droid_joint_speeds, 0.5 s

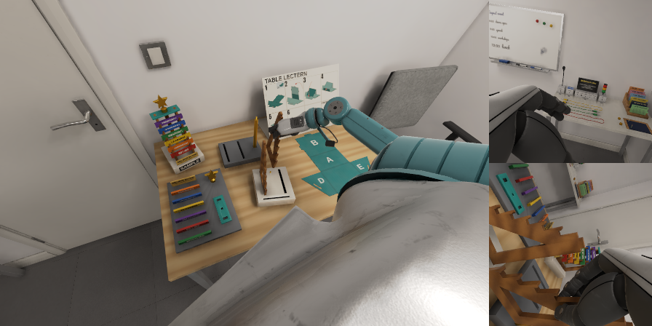R joints -23 51 29 99 96 -51 -94, 400 -494 999, 55 -17 -82, 49 86 15, 3, tips 15 37 124, 21 55 125, 4 56 125. L joints 26 119 -5 138 -118 89 -22, 381 484 1344, 75 14 -64, 15 -99 -4, 96, tips 15 12 123, 21 -106 124, 4 -106 125. Torso joints 427. Base. Head -42 51. Camera 91 -51 1478, 47 -42 -77, -67 -75 0

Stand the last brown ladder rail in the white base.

[-0.51, -0.69, 0.55, 0.36, 0.26, -0.17, -0.41, 1.00, 0.000, 0.000, 0.000, 0.000, 0.000, 0.000, 0.000, 0.000, 0.000, -0.01, 0.00, 0.01, 0.00, 0.00, 0.00, 0.00, 0.00, 0.000, 0.000, 0.000, 0.000, 0.000, 0.000, 0.000, 0.000, 0.000, 0.000, 0.000, 0.000, 0.000, 0.00, 0.00]
